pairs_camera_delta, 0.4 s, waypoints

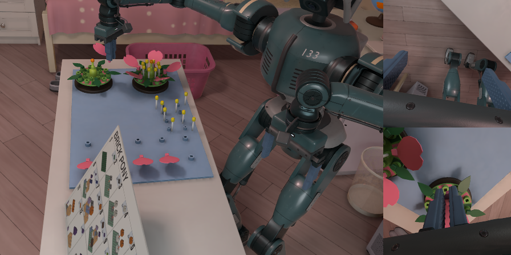R -280 -248 1407, -9 80 60, -44 51 -74, 8. L 210 89 901, -10 78 61, -63 -52 57, 110. Base. Camera 858, 10 -78 -61

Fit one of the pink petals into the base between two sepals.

R: position x=-75 y=-44 z=+67 rotation rx=-2.5 ry=+24.9 rz=+20.0 grip=-3 | L: position x=+0 y=+0 z=+0 | base forward=+0 left=+0 turn_left=+0.0
